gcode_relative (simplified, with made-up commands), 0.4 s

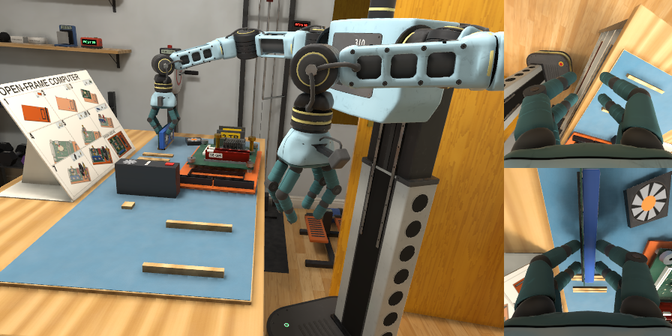R 527 -464 74, 0 0 -100, -93 37 -1, 19, tips 19 -18 131, 19 18 131, -19 18 132, -19 -18 131. L 402 320 142, 0 0 -100, 100 4 0, 31, tips 19 24 131, 19 -23 131, -19 -24 131, -19 24 131. Base. Camera 666 766 396, -34 -87 -35, -94 34 6

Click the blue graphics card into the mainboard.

T1 G91 G1 X0.0 Y0.2 Z-0.5 A0.0 B0.0 C0.0 S0.1
T1 M100 (thumb) 0.0 24.2 -16.4
T1 M100 (index) 0.0 -36.2 -29.4
T1 M100 (middle) 0.0 -36.2 -29.9
T1 M100 (ring) 0.0 36.8 -29.4
T2 G91 G1 X-0.3 Y0.3 Z0.1 A0.0 B0.0 C0.0 S31.0
